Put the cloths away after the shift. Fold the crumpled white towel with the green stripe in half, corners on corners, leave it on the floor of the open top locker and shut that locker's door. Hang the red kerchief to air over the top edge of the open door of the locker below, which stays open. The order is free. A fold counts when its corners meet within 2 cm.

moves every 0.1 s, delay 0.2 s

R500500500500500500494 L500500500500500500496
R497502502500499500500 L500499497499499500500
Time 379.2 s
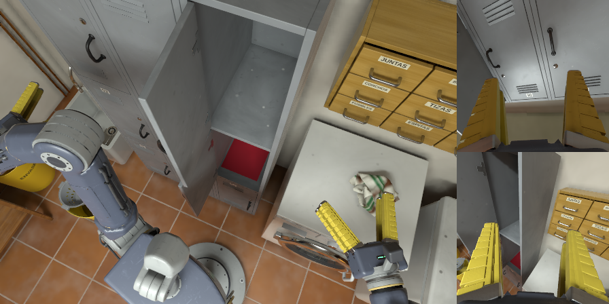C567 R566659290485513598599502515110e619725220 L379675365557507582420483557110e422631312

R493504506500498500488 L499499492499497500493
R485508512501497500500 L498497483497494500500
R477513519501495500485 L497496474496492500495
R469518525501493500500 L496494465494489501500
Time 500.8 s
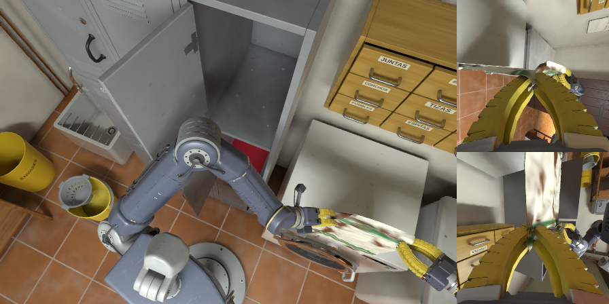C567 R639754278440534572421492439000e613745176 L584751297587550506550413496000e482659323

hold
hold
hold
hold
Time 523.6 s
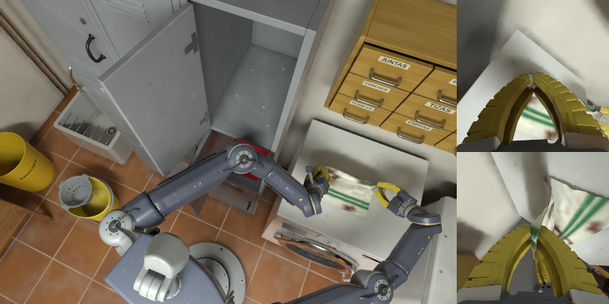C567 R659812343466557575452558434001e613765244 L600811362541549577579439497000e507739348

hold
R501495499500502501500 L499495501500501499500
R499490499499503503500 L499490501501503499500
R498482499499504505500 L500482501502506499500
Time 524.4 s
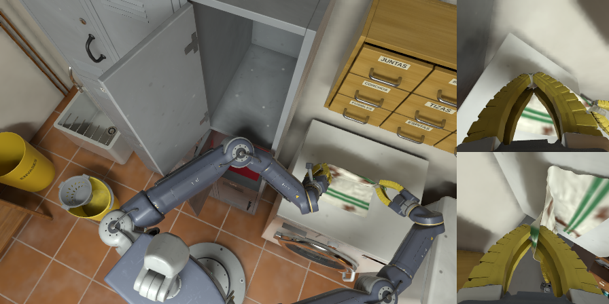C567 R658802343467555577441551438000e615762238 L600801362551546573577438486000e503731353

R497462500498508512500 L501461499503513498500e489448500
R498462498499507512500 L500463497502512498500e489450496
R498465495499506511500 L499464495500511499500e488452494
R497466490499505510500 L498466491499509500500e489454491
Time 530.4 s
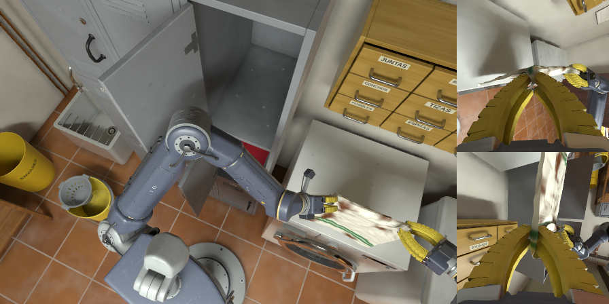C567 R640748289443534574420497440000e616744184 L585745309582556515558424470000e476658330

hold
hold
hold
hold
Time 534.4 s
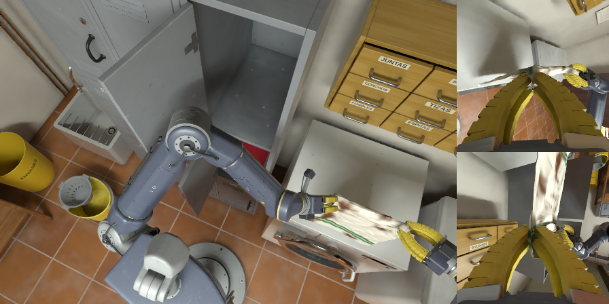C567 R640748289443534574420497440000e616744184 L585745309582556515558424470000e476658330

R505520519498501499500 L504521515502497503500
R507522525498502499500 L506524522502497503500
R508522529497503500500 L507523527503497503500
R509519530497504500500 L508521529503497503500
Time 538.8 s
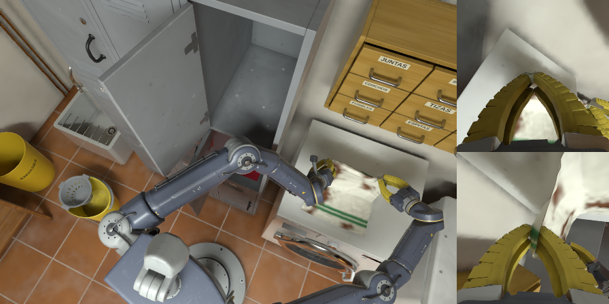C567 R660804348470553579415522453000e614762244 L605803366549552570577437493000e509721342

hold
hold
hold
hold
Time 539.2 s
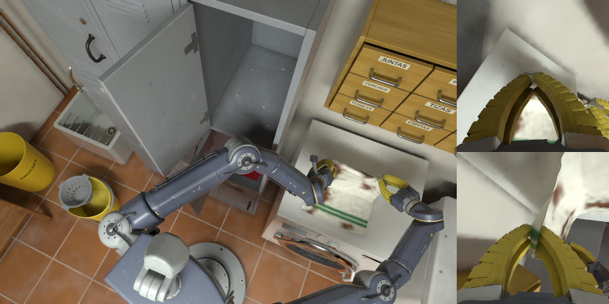C567 R660804348470553579415522453000e614762244 L604803366549552570577437493000e509721342

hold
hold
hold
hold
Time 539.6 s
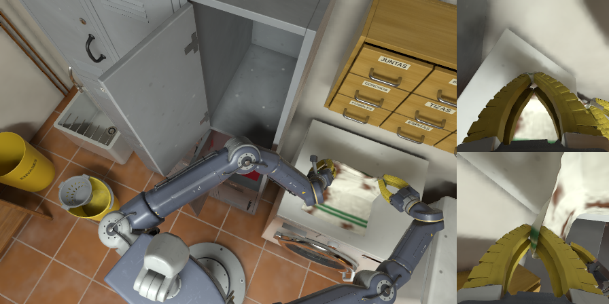C567 R660804348470553579415522453000e614762244 L604803366549552570577437493000e509721342

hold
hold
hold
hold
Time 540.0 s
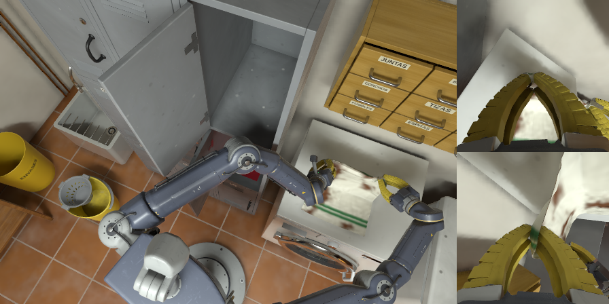C567 R660804348470553579415522453000e614762244 L605803366549552570577437493000e509721342

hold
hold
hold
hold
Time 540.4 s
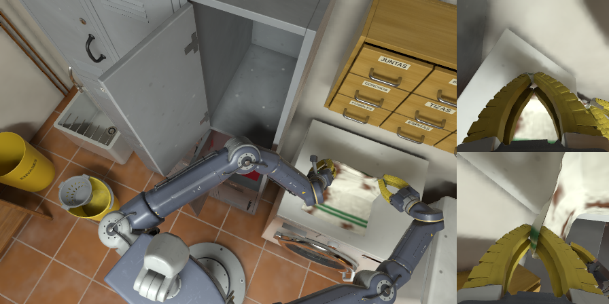C567 R660804348470553579415522453000e614762244 L604803366549552570577437493000e509721342

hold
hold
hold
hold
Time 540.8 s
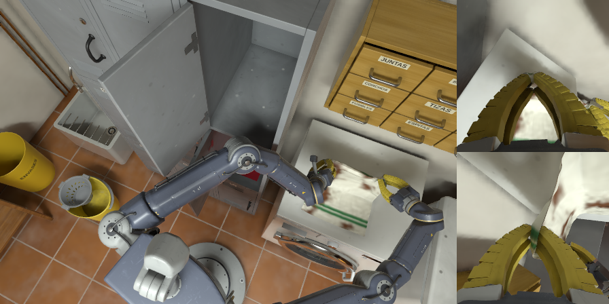C567 R660804348470553579415522453000e614762244 L605803366549552570577437493000e509721342

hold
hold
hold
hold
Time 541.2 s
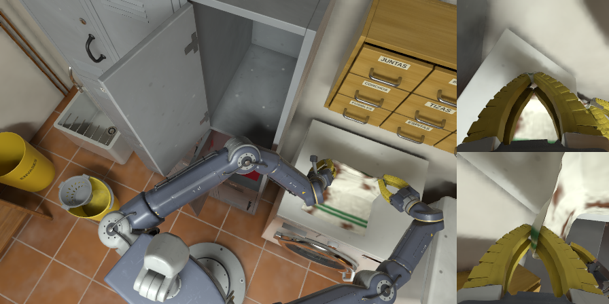C567 R660804348470553579415522453000e614762244 L605803366549552570577437493000e509721342

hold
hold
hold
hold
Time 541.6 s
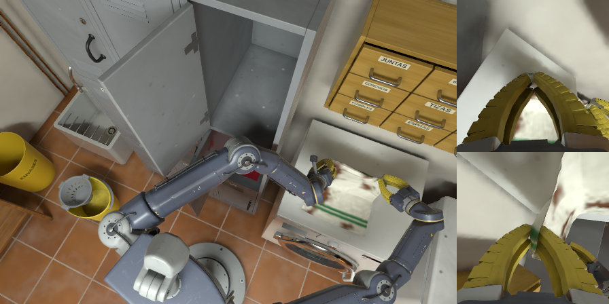C567 R660804348470553579415522453000e614762244 L605803366549552570577437493000e509721342

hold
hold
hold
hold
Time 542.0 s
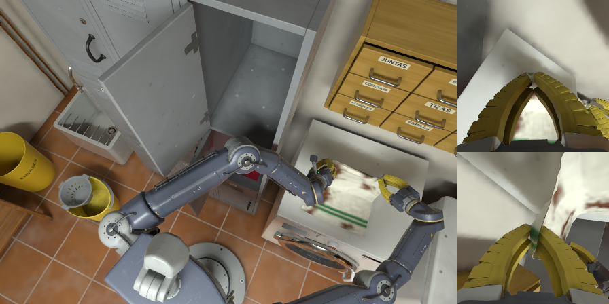C567 R660804348470553579415522453000e614762244 L605803366549552570577437493000e509721342

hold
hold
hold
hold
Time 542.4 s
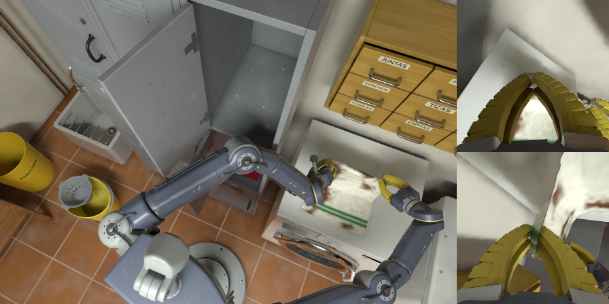C567 R660804348470553579415522453000e614762244 L605803366549552570577437493000e509721342

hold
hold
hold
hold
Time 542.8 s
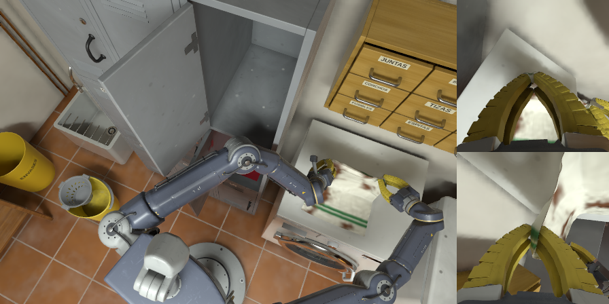C567 R660804348470553579415522453000e614762244 L605803366549552570577437493000e509721342

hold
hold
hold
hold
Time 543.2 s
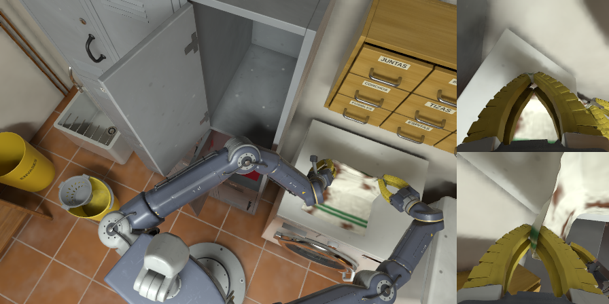C567 R660804348470553579415522453000e614762244 L604803366549552570577437493000e509721342

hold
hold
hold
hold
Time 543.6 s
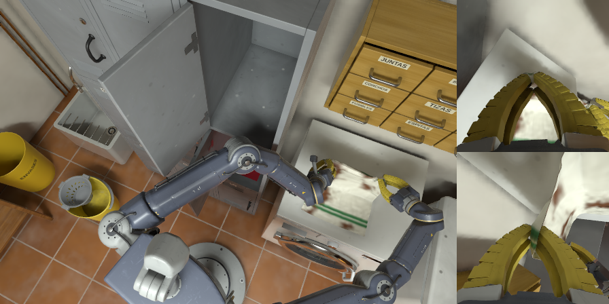C567 R660804348470553579415522453000e614762244 L604803366549552570577437493000e509721342

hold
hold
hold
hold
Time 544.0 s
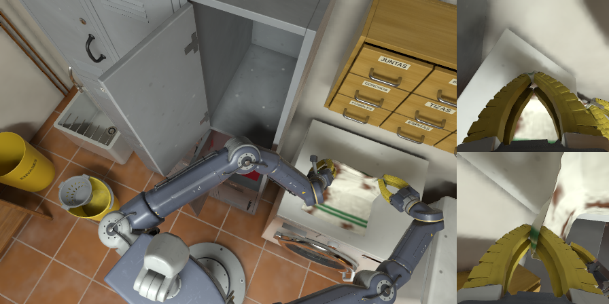C567 R660804348470553579415522453000e614762244 L605803366549552570577437493000e509721342

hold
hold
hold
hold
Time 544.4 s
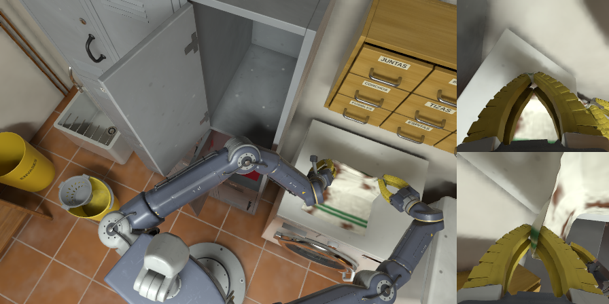C567 R660804348470553579415522453000e614762244 L605803366549552570577437493000e509721342

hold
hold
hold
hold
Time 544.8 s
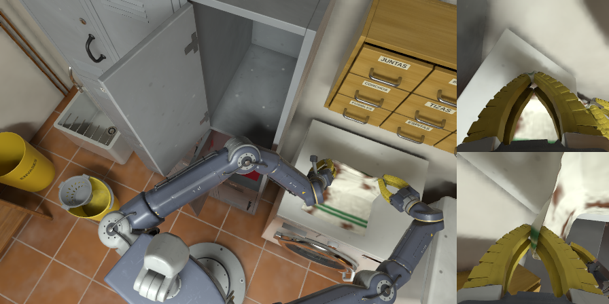C567 R660804348470553579415522453000e614762244 L605803366549552570577437493000e509721342

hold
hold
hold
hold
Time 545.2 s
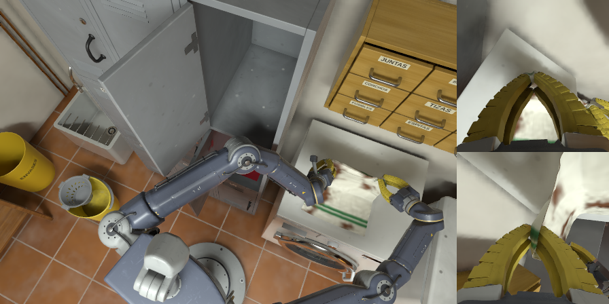C567 R660804348470553579415522453000e614762244 L605803366549552570577437493000e509721342

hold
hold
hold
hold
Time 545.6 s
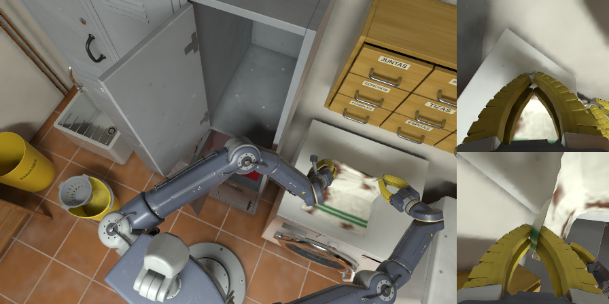C567 R660804348470553579415522453000e614762244 L605803366549552570577437493000e509721342

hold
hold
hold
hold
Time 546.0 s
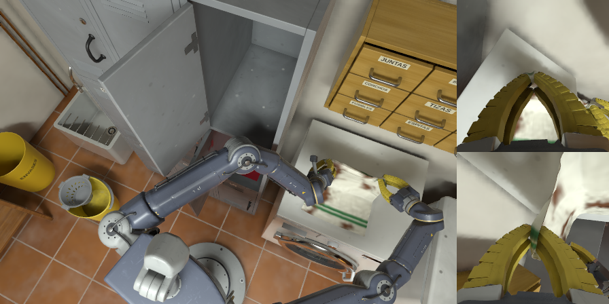C567 R660804348470553579415522453000e614762244 L605803366549552570577437493000e509721342

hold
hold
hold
R501503499501499498500 L500503499
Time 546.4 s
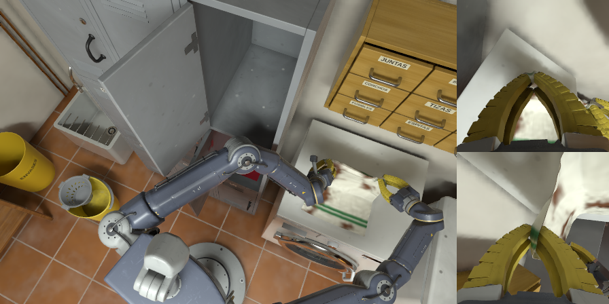C567 R660804348470553579415522453000e614762244 L605803366549552570577437493000e509721342

R502507498501497495500 L500507498499499500500e499511505
R503513497502495491500 L500513496e498520508
R503516496504493487500 L499517496e498525509
R502517493505491486500 L498517493e497525510
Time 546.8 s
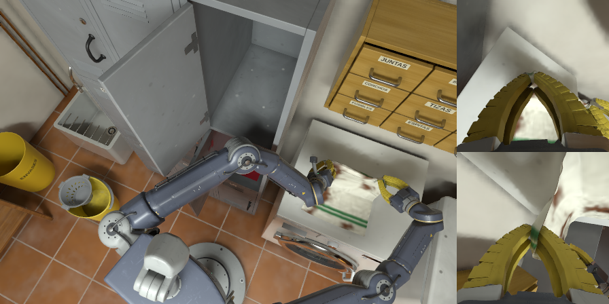C567 R661806347470554579418529450000e614763245 L604806365548553570578437495000e508725344

R501515491504489486500 L497516491500501500500e495524511
R500513490504488486500 L496515490500503500500e495519510
R500513489504488486500 L496514489500505500500
R499512489504488486500 L496513487500506500500
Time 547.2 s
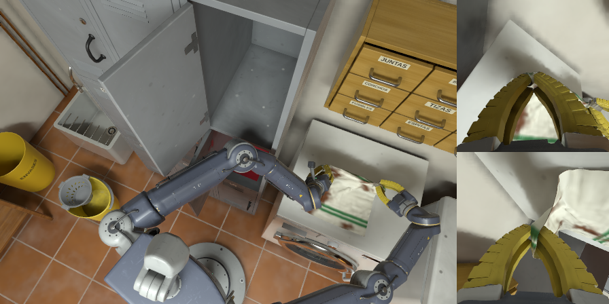C567 R661813344469555578435547441000e613766244 L603813362549554569578437493000e507735348

R498512489504488487500 L496513488500505501500
R498512489504487487500 L495513488500505501500
R498511489505487487500 L495513487499506501500
R497510488505487487500 L494512486499507501500
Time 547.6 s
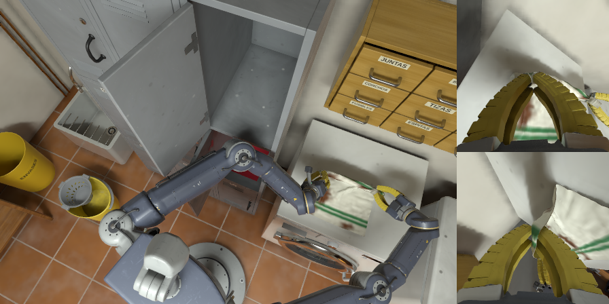C567 R660818339466557575457562434000e613768244 L602818356554554565577438487000e506737349

R496510487505487488500 L494512486498508502500
R496510487505486489500 L493512485498509502500
R496510487505486489500 L493511485498510502500e497494504
R495509487505486488500 L493511484498510502500e500491500
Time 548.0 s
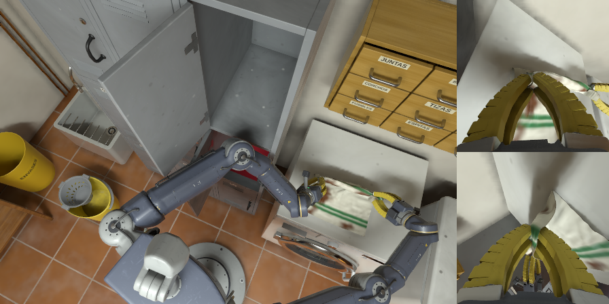C567 R659822334462557573482572433000e613769242 L599823350560556557577440479000e505738351

R496509485505486488500 L494510483498510502500e500491499
R496509486505486489500 L494511483498510503500e500493500
R495510487505486489500 L494511484498510503500e500493499
R495510488505487489500 L494510484497509502500e500494499
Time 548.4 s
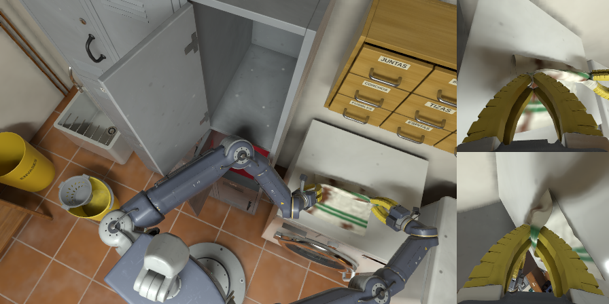C567 R657826329457559569509578438000e613771241 L597828343566560546575441469000e505735351

R495508488504488490500 L494510485497509502500e500495500
R496506491503490493500 L496507490498507501500e500497500
R497504494502493495500 L497505493499504501500
L499502496500502501500
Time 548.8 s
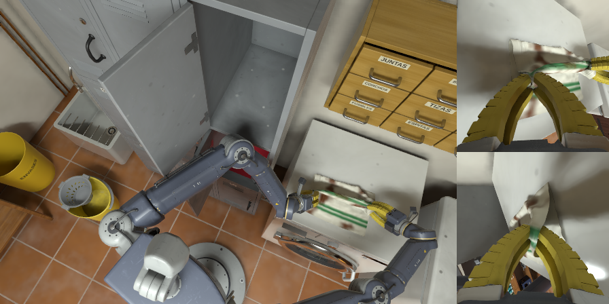C567 R655830324454561565530579446000e613771238 L594832338569563536572442462000e505733351

hold
R500500500500500500500
hold
hold
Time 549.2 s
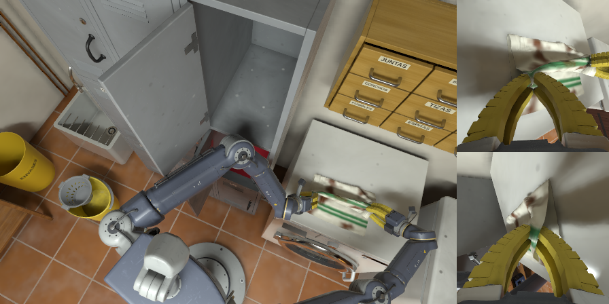C567 R654830323454562564533579448000e613772238 L594832337569563535572443461000e505732351

hold
hold
hold
hold
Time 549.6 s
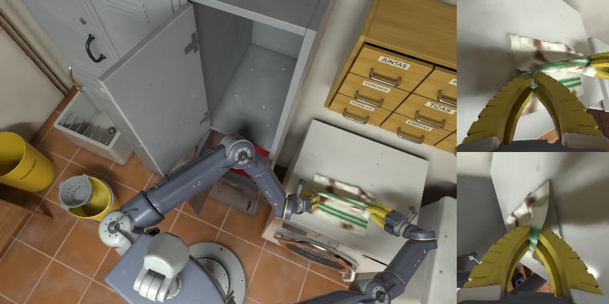C567 R654830323454562564533579448000e613772238 L594832337569563535572443461000e505732351

hold
hold
hold
hold
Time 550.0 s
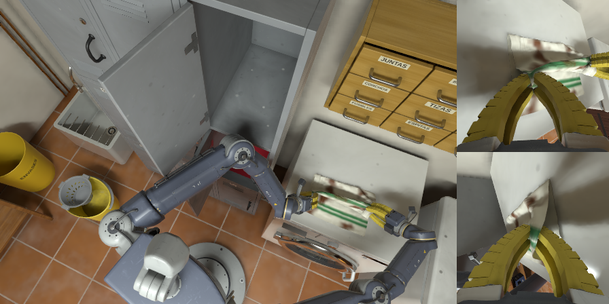C567 R654830323454562564533579448000e613772238 L594832337569563535572443461000e505732351

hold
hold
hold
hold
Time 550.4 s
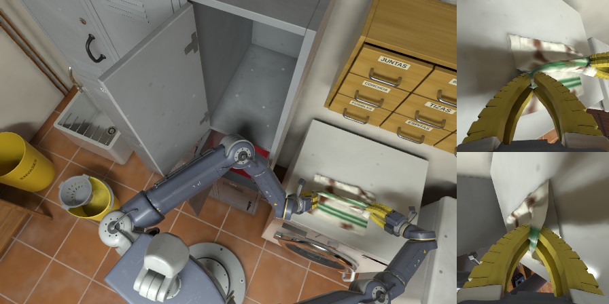C567 R654830323454562564533579448000e613772238 L594832337569563535572443461000e505732351

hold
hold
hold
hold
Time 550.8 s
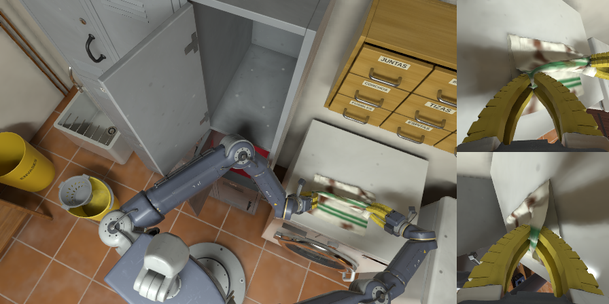C567 R654830323454562564533579448000e613772238 L594832337569563535572443461000e505732351

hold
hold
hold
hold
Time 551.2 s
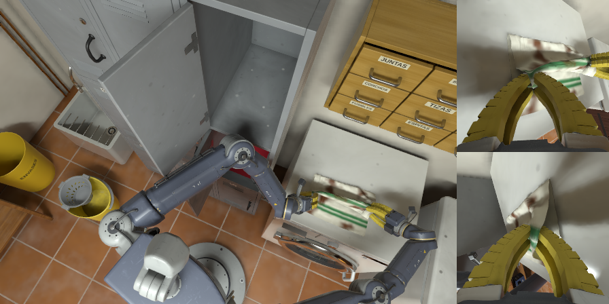C567 R654830323454562564533579448000e613772238 L594832337569563535572443461000e505732351

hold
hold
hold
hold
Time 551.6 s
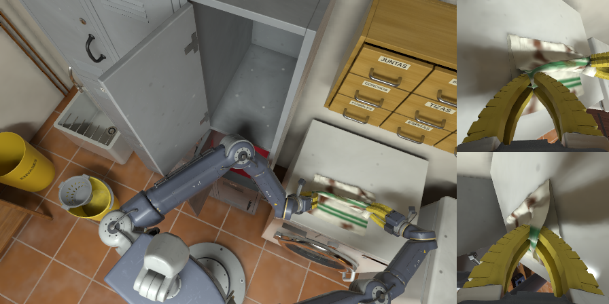C567 R654830323454562564533579448000e613772238 L594832337569563535572443461000e505732351

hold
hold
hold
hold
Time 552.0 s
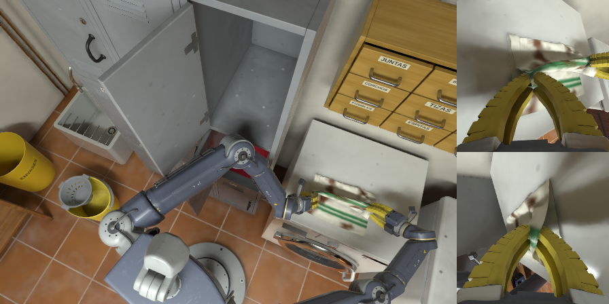C567 R654830323454562564533579448000e613772238 L594832337569563535572443461000e505732351

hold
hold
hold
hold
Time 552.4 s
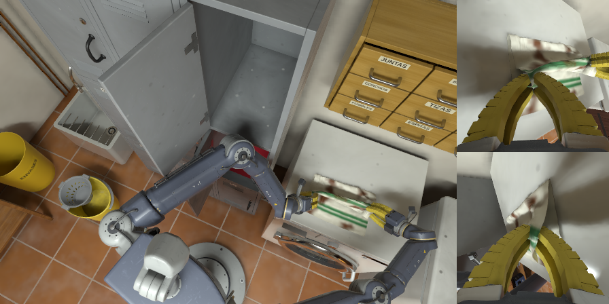C567 R654830323454562564533579448000e613772238 L594832337569563535572443461000e505732351

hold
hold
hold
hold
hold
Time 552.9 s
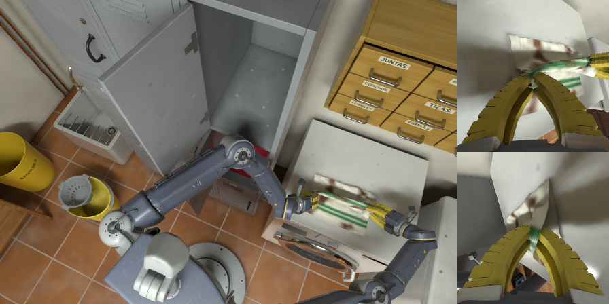C567 R654830323454562564533579448000e613772238 L594832337569563535572443461000e505732351

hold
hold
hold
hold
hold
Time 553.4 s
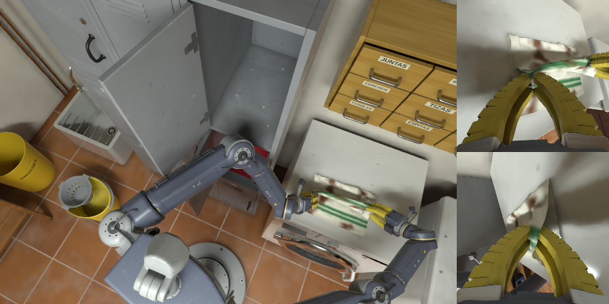C567 R654830323454562564533579448000e613772238 L594832337569563535572443461000e505732351

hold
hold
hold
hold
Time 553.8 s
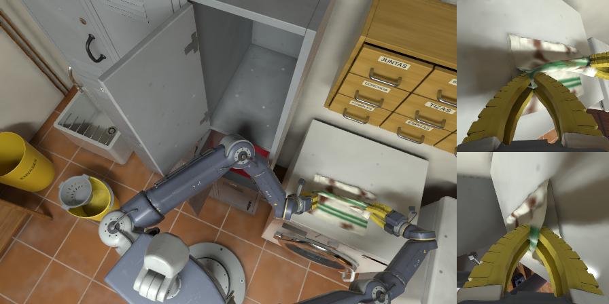C567 R654830323454562564533579448000e613772238 L594832337569563535572443461000e505732351

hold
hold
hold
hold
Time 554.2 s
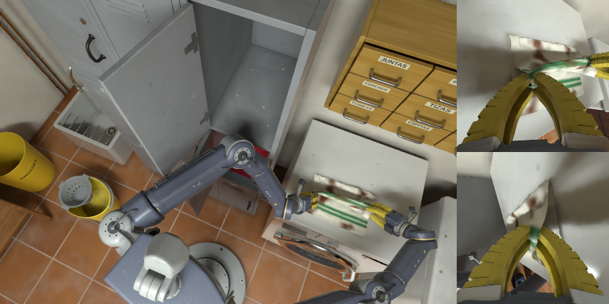C567 R654830323454562564533579448000e613772238 L594832337569563535572443461000e505732351

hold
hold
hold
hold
